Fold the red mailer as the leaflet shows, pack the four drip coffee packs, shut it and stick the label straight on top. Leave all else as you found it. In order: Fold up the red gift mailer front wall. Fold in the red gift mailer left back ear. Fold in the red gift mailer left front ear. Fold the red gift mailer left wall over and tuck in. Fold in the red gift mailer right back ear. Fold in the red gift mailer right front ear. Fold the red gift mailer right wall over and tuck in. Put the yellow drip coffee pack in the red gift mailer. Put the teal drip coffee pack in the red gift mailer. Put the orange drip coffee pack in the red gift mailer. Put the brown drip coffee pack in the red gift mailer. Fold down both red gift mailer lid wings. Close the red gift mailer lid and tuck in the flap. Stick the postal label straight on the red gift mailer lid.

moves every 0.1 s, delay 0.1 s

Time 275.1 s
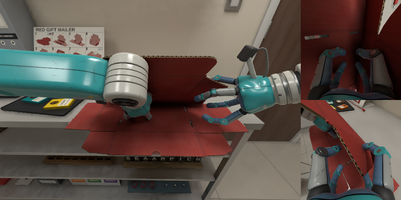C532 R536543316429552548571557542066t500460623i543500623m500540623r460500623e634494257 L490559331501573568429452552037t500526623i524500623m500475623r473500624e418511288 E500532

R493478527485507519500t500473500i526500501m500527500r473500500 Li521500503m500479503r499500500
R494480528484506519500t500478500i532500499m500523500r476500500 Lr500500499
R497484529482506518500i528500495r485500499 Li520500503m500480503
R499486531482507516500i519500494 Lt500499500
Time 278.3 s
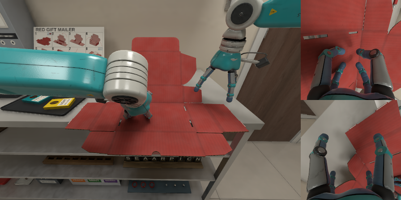C532 R559547346501600509401502487126t500428623i573500623m500572623r427500623e606491286 L490559331501574568429453552040t500526623i528500623m500473624r473500623e418510288 E500532

R479522500493511501500 Li516500503m500484502
R473511499
R474502494
R478499487
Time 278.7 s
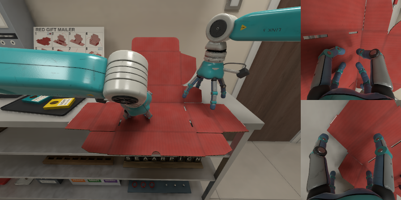C532 R549555345500600500400500501126t500428623i573500623m500572623r427500623e595495290 L490559331501574568429453552040t500526623i527500623m500473624r473500623e418510288 E500532

R483501480 Lm500485502
R487503476
R489511481 Li515500503
R491522492r507500504
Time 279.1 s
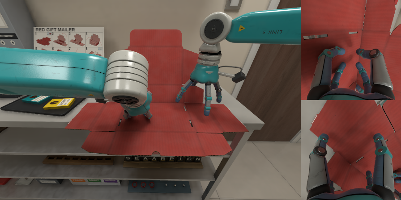C532 R542556337500600501400500501126t500428623i573500623m500572623r422500620e595497289 L490559331500574568429453552040t500526623i527500623m500473623r473500623e418510288 E500532

R494521500r507500504
R497516501r507500504
R499512501 Lm500486503
R500511501r504500501
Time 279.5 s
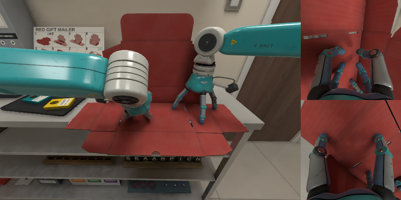C532 R540562337500600501400500501126t500427623i574500623m500573623r428500624e593501289 L490559331500574568429453552040t500526623i527500623m500472623r473500623e418510288 E500532

R501512500
R501512500 Li514500502m500486502
Ri498500501r500500499
Ri497500501 Lm500487502
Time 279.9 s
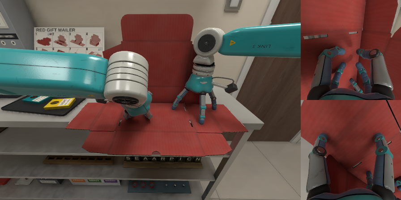C531 R540563337500600500400500501126t500426623i574500623m500573623r430500624e593501289 L490559331500573568429452552040t500526623i527500623m500473623r473500623e418511288 E500532

Rr499500500
Rt500502501r498500500 Lt500501500i515500502m500486502r499500500
Ri497500501r498500500 L497502496496500501500t500510500i524500501m500476501r491500501
Ri496500501 L495491492493501501500t500518500i535500498m500465498r483500500
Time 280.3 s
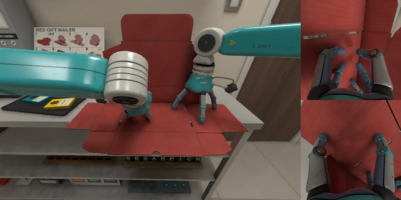C531 R540563337500600500400500501126t500426623i574500623m500573623r428500623e592501289 L490559331500574567429453552041t500527623i528500623m500472623r473500623e418510288 E500532

Rt500503501 L495483487491501500500t500523500i543500494m500457494r477500500
L496482482490500500500t500517500i535500492m500465492
L497485478490500500500i504500499m500495499
Ri496500502m500500499 L498491475492500500500i487500503m500512503e497496501
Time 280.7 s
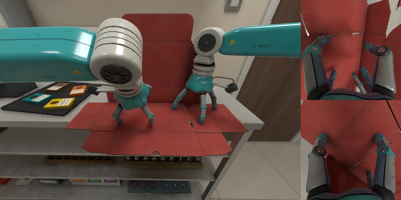C531 R540562337500600500400500501126t500426623i574500622m500573623r427500623e593501289 L488552324501582557430460559105t500549623i570500619m500431619r452500623e416508289 E500532

L499495473494500501500i482500504m500518504
Rt500504501i495500502 L499498472494500501500i488500502e500500500
L500499471494500500500i494500501e500495502
Rt500504502m500499501 L500499472495500500500e501496502
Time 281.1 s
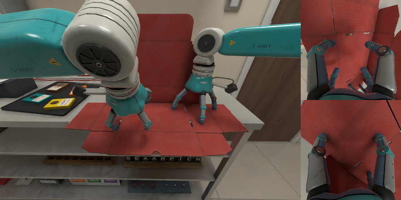C531 R540563337500600500400500501126t500426622i574500622m500573622r427500623e592501289 L487551311500587549430466562091t500551623i554500623m500446623r449500623e415507289 E500532

L500502473495500500500e502503499
Ri494500503 L499506473495500500500m500501500e502509496
Rt500505502 L499513478e502512494
Ri494500503 L500521485e501514493
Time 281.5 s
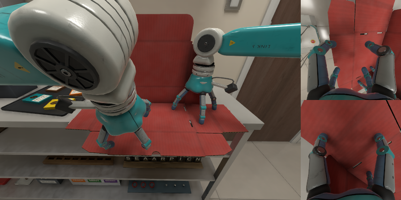C531 R540563337500600500400500501126t500426623i574500623m500573622r427500623e592501289 L487552299501590543430470565090t500551623i552500623m500448623r449500623e415508289 E500532

Rm500499502 L500526493499500500500e500514492
Rt500505502i493500503r501500500 L500528500e499512493
L500520508
Rm500498501 L500506516
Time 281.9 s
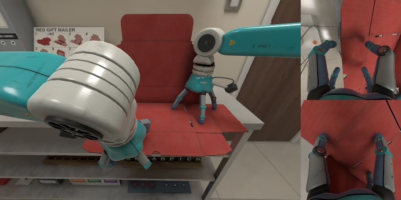C531 R540563337500600500400500501126t500427623i574500623m500574624r428500623e592501289 L487564296500591542430470565090t500551623i552500623m500448623r449500623e415513286 E500532

Rt500506502 L500490516
Ri493500502m500498500 L500477511
L500471512
L501471517
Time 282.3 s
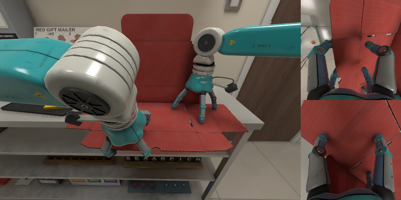C531 R540563337500600500400500502126t500427623i573500623m500574623r428500623e593501289 L487558301500591542430470565091t500551623i553500623m500447623r449500623e415511287 E500532

Ri493500502m500497501r499500500 L502473522i498500500
L502477527m500503501
L501483531
Rt500507503m500496501r501500500 L500488533i497500500m500505501
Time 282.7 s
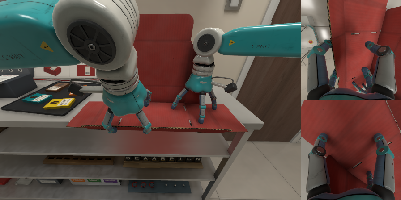C531 R540563337500600500400500502126t500427623i573500623m500574623r426500623e592501289 L487549310501591542431470566092t500551623i554500623m500445623r449500623e415504291 E500532

L500495534i496500500
Ri492500503 L500503534m500507500e502493503
L500505526m500507500e502495502
Rm500496502r501500501 Lm500508500
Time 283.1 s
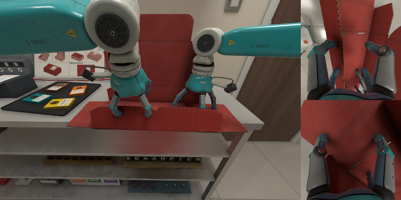C531 R540563337500600500400500502126t500427623i573500623m500574622r427500623e592501289 L487548323501591541430471566093t500551623i551500623m500444623r449500623e415500292 E500532

Lm500509500
L499500503i499500500m500510500
Rt500508502m500495502
L499499498t500494500i493500500m500510500r507500500
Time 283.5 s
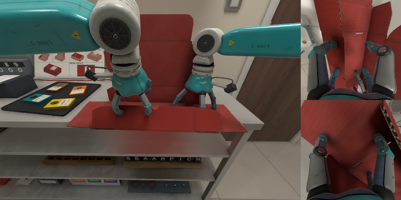C531 R540563337500600500400500502126t500427623i573500623m500574623r427500623e592501289 L487548325501591542430471566092t500551623i551500623m500446623r449500623e415500292 E500532

L499496484t500489500i488500500m500514501r512500500
Ri492500504m500495503 L499496472i488500500m500514501r512500500
L499499467t500493499i492500500m500513500r512500500
Rm500494503 L500499466t500491500i503500500m500498500r512500500
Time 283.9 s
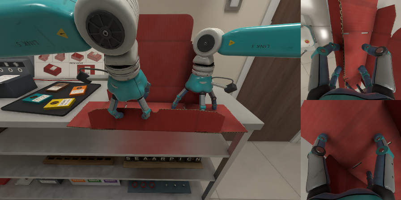C532 R540563337500600500400500502126t500427623i573500623m500574623r427500623e592501289 L487547316501591542430470565072t500542623i541500623m500456623r459500623e415501292 E500532

Rt500508503 L500496466t500489500i506500500r512500500
L494491473498501497500t500489500r512500500
L481486489492503490500t500488500r512500500
Rt500509503 L469484504487505483500t500488500r512500500
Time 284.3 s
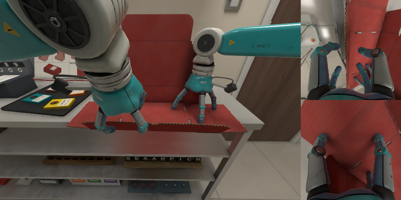C532 R539563337500600500400500502126t500427623i573500624m500573623r427500623e592501289 L485544303505592540430475567063t500530623i545500623m500453623r472500623e413504290 E500532

L464487513486507481500t500488500r512500500
Ri491500502 L463493521486506480500t500488500r510500500
Rm500494501 L463503533487504479500t500494497i486500498m500514498r510500495e449495466
Rt500509504 L461510543488503478500t500499500i498500500m500502500r502500500e464500470
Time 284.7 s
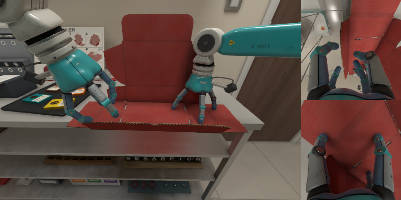C531 R540563337500600500400500502126t500427623i573500623m500573623r427500623e592501289 L470540309534592519434510574050t500516623i546500623m500453623r484500623e387502279 E500532

L460512547489503478500t500498500i492500500m500508500r502500500e480507478
L462513546490503479500i489500500m500511500r499500502e496512489
Rm500493503 L466515546492502481500i488500500m500512500e509515500
Rt500509503 L473516545494502484500i488500500m500512500
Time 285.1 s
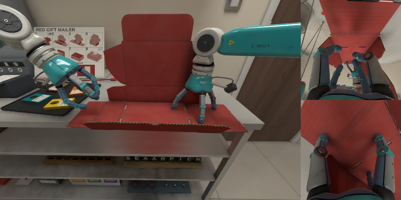C532 R540563337500600500400500502126t500427624i573500623m500573622r427500623e592501289 L453546329562578503445542572036t500514623i535500623m500464623r487500623e377504270 E500532

L482516543497501489500i488500500m500512500
L489514542500500492500i489500500m500512500
Ri492500503 L495512536501500495500i488500500m500512500
Rt500509502r500500499 L501509526i490500500m500512500
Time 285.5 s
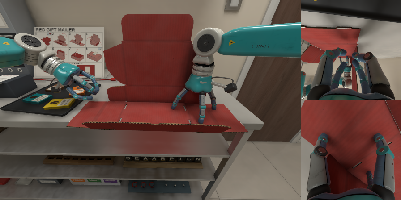C532 R540563337500600500400500502126t500427624i573500623m500573623r427500623e592501289 L446552348575566499454553571022t500513623i522500623m500477623r487500623e389508277 E500532

L505505520500500500500t500487494i483500492m500516492r518500490
Rm500492503 L506505519500499500500t500500501i497500500m500503500r501500500
L506505519500499499500t500496498i492500497m500508497r507500497
Ri492500504 L509504517t500505502i503500503m500498503r494500503
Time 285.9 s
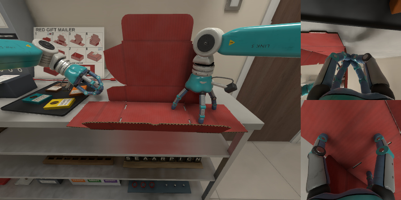C532 R540563337500600500400500502126t500427623i573500623m500573623r427500622e592501289 L449555357576565499455554571006t500509622i510500621m500489621r493500621e402505286 E500532

Rm500492504r500500501 L527504509i502500502m500499502
L545506501
Rr501500501 L534504498
Rt500509503m500492503 L513501500500500500500
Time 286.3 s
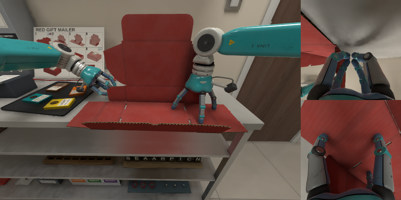C532 R540563337500600499400500502126t500427623i573500624m500573623r426500623e592501289 L462557359577564499455554571011t500512623i512500623m500488623r489500623e415503291 E500532

Rm500492503r502500501 L500500501
Ri492500503
Ri492500502
Rt500509504
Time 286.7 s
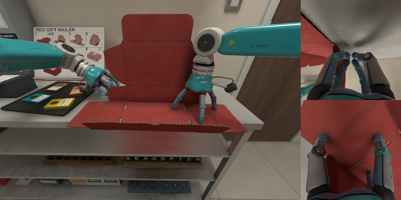C532 R540563337500600499400500502126t500427623i573500624m500573624r427500623e592501289 L463557359577564499455554571011t500512623i512500623m500488623r488500623e416504291 E500532

L500500501
Ri492500502m500492502 L500501501
hold
Rt500509503
Rm500491502 L500499501
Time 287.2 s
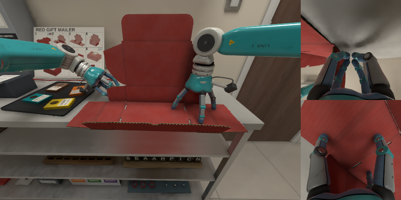C532 R540563337500600500400500502126t500427624i572500623m500573623r428500623e592501289 L463558360577564499455554571011t500512623i512500623m500488623r488500623e416504291 E500532

hold
Rm500491503 L501499496
L500499487500501500500
Ri493500503 L498500476500502500500
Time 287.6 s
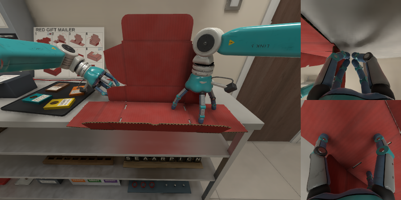C532 R540563337500600500400500502126t500427624i572500623m500573622r428500623e592501289 L463558359577564499455554571011t500512623i512500623m500488623r488500623e414505290 E500532

Rt500509502 L499500467
Rm500491504 L504500464500498500500
L514500466500492500500m500499500
Rr500500499 L524500471500486500500e476516474
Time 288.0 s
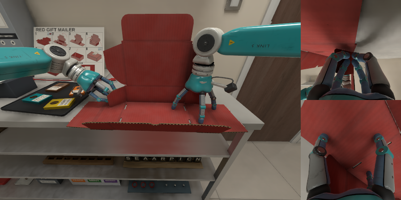C532 R540563337500600500400500502126t500427623i573500623m500573623r428500623e592501289 L463558346576565500455554571010t500512623i512500623m500489623r488500623e397512280 E500532

L530500480500480500500
L533499490500477499500m500497501
Rr499500500 L536499499500476499500
L533498506500479499500m500498501
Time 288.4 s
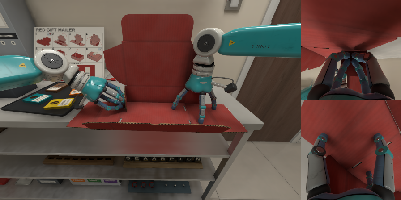C531 R540563337500600500400500502126t500427623i573500623m500573623r428500623e592501289 L475558337573565521437553556011t500512623i512500623m500488623r488500623e390517272 E500532

L525498511500485499500r498500501
L515499511499491500500m500501500
Rr501500501 L507500507
Rm500491503 L496500500500502500500r497500501
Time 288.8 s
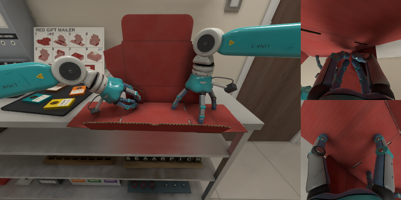C532 R540563337500600500400500502126t500427623i573500623m500573623r426500623e592501289 L486557341567564537426554540012t500512623i512500623m500486623r489500623e396520274 E500532

L484500492500509500500
Rt500509503r502500501 L474500490500515500500
Rt500509504 L471500493500517500500r498500501
Rr502500501 L471499498500517500500
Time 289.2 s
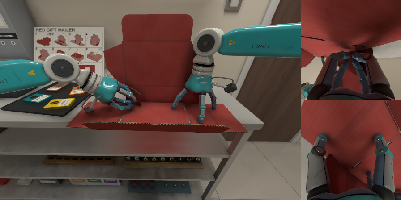C532 R540563337500600500400500502126t500427623i573500623m500573623r426500623e592501289 L480558338571564529431554548011t500512623i512500623m500487623r487500623e391517273 E500532

L471499503499518500500r501500500
L466497501499518502500
L457491493500517505500
Rr501500500 L453490481500514507500
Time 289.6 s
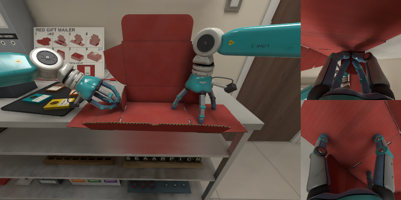C532 R540563337500600500400500502126t500427624i572500623m500573623r428500624e592501289 L466557337575565509445554564011t500512623i512500623m500487623r487500624e387514272 E500532

L460494466499509505500
Ri494500503 L471502454
L482509448500500499500
L493515447500497497500
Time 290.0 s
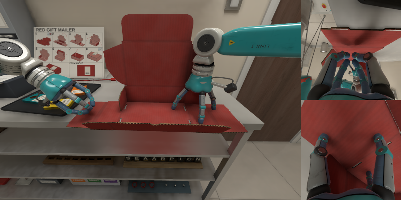C532 R540563337500600500400500502126t500427624i573500623m500573623r428500624e592501289 L448555323571570499451550572011t500512623i512500623m500487623r487500623e374508263 E500532

Rt500508502i493500502 L504521448500495494500e482512455
Rr499500500 L519521457500495494500e493517467
L538515476500497497500e508519493
L540504498499498498500
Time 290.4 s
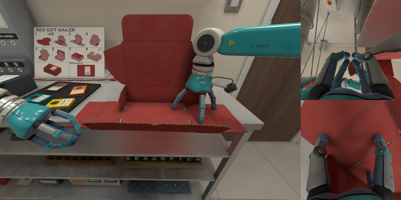C531 R540563337500600500400500502126t500427623i573500623m500573623r428500623e592501289 L450563301576565504451553569011t500512623i512500623m500487623r487500623e365512245 E500532

Rt500508503 L521489518
Rr501500500 L504480530500500502500
Ri494500502 L501477535500500505500
L507479534499501508500r499500500
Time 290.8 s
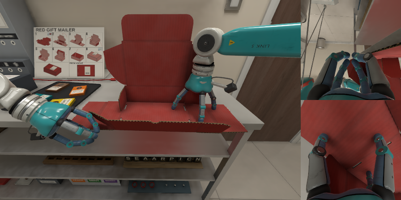C531 R540563337500600500400500502126t500427623i573500623m500573623r427500623e592501289 L460561306576565505450554568011t500512623i512500623m500487623r488500623e371515252 E500532

L515482532499502511500
L525485526500505513500
L533489516500508515500
L538493506500510513500r498500500
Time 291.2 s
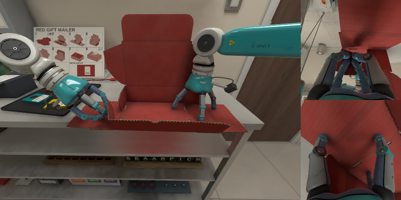C532 R540563337500600500400500502126t500427623i573500623m500573623r427500623e592501289 L466553319565576502445546570011t500512623i512500623m500487623r488500623e379509269 E500532

Rt500507502 L538498495500510509500
L533502488500509506500m500499500
L523504487500507503500r500500501
L513504490500504501500
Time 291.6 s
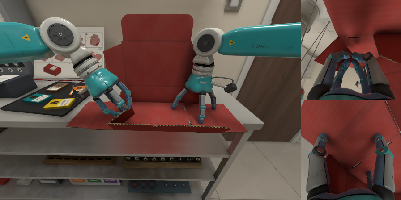C532 R540563337500600500400500502126t500427623i573500623m500573623r427500623e592501289 L482552318553585493450538578011t500512623i512500623m500488623r487500623e394506282 E500532

Rr501500500 L506502495m500498501r501500500
L497499502500499499500
Rt500508503 L485494509500496499500m500497501
L476492511500493499500
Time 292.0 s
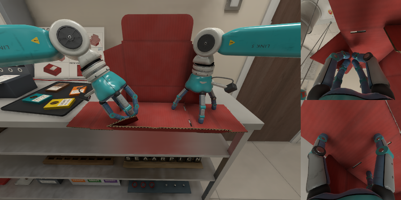C532 R539563337500600500400500502126t500427623i573500623m500573623r428500623e592501289 L484553316552585492452538579011t500512623i512500623m500488623r487500623e395507282 E500532

L473494508500493497500
L471497505500493495500
Rm500491504r500500501 L470500502499493492500m500501500
L476501500499494493500
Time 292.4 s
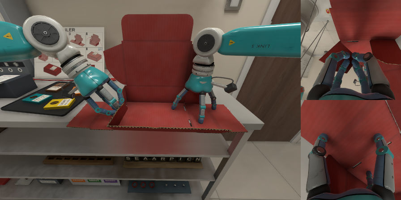C532 R540563337500600500400500502126t500427623i573500623m500573623r428500623e592501289 L473551319557582497445540574013t500512623i512500623m500486623r488500623e386506277 E500532

L488500500
hold
Ri494500503m500491503
hold
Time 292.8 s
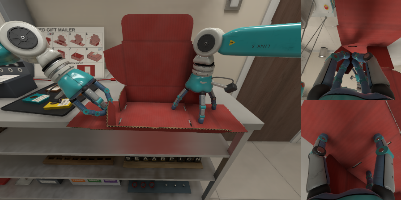C532 R540563337500600500400500502126t500427623i573500623m500573624r427500623e592501289 L467551319562579500444544570012t500512623i512500623m500487623r488500623e380506271 E500532

hold
Rt500508503m500491502r501500500
Ri494500502 L501500501
hold
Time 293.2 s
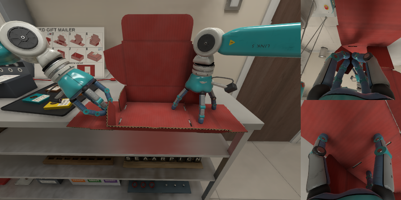C532 R540563337500600500400500502126t500427623i573500624m500572624r427500623e592501289 L467551319562579500444544571012t500512623i512500623m500487623r488500623e380506271 E500532

hold
L487499497500499495500t500503500i504500500m500497500r496500500
Ri494500502 L472500494501497490500t500512500i512500500m500488500r488500500
L466501493501496489500t500520500i520500500m500480500r480500500
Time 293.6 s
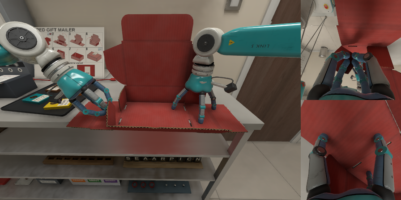C532 R539563337500600500400500502126t500427623i573500623m500573623r428500623e592501289 L465551319564577500445545570012t500513623i513500623m500487623r487500623e378507269 E500532

Rt500508503 L467500493500497489500t500525500i526500500m500474500r474500500
L468502492500497490500t500527500i529500500m500471500r471500500
Rm500491504 L468504491500495492500t500526500i528500500m500472500r471500500
L470506489501495494500r480500500
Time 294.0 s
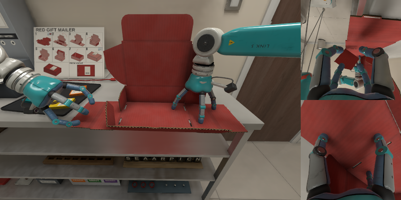C532 R540563337500600500400500502126t500427623i573500623m500573623r428500623e592501289 L450551315575566505449553568061t500538623i537500624m500463624r463500623e368508255 E500532

Ri494500502r500500499 L471507488501495495500
L470508488500494495500
Rr499500500 L470508489500494495500
Rr499500500 L470508488501495495500t500501500
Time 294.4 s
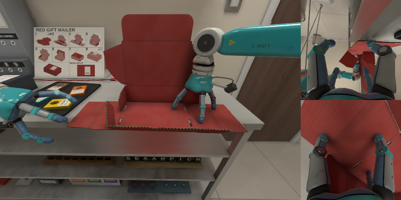C532 R540563337500600500400500502126t500427623i572500623m500573623r428500623e592501289 L437554310580559512448557564098t500556623i555500623m500444624r444500623e362508241 E500532

L472510489501495496500i501500500
Rt500507503 L478518492500496497500
Rr501500501 L487525495500497498500
Ri495500502 L494530497
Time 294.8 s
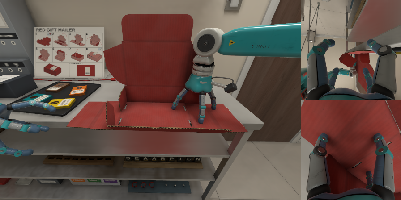C531 R540563337500600500400500502126t500427623i572500623m500572623r426500623e592501289 L425560306582554519447559561099t500557623i556500623m500444624r444500623e359509231 E500532

Rm500492503 L499532499
Rt500507502r502500501 L501533500
L504531501
Rt500506502 L513524502500500500500
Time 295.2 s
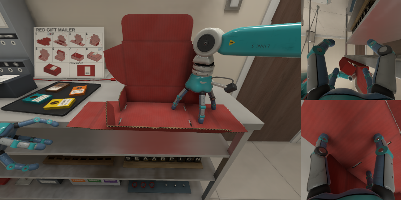C531 R540563337500600500400500502126t500427624i573500623m500572624r426500623e592501289 L423574305582553520447560560099t500557623i556500623m500444624r444500623e363517230 E500532

Rm500492502 L523516502
Rt500506502r502500500 L530508502
L531500502
L520484501499500502500e497495504
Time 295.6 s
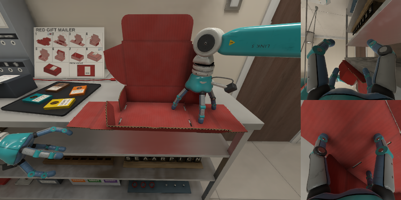C532 R540563337500600500400500502126t500427623i573500623m500572623r427500623e592501289 L432582305583553520447560560099t500557623i556500623m500444624r444500623e368523232 E500532

L508468501499500504500e487482503
L509462502501501506500
L517465503503502507500
Rr499500500 L522469504506501509500r499500500
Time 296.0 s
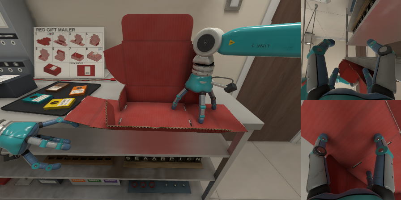C531 R540563337500600500400500502126t500427623i573500623m500573623r429500623e592501289 L439571305580557520444557561099t500557623i556500623m500444624r444500623e365517235 E500532

Rm500492503 L524474503509501511500
Rt500506502 L525481502512500512500
L526488501513498513500e506505509
L528491499512495514500e516525504
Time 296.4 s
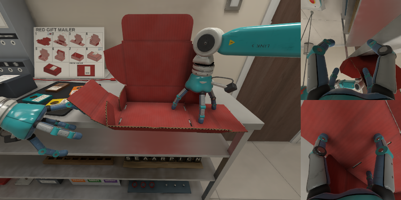C532 R540563337500600500400500502126t500427623i573500623m500573623r427500623e592501289 L448560307570566527437539568099t500557623i556500623m500444624r444500623e362508242 E500532

L530491500510491515500
Rr501500501 L529491502506487514500
L526490505503485513500
L516487512500489513500
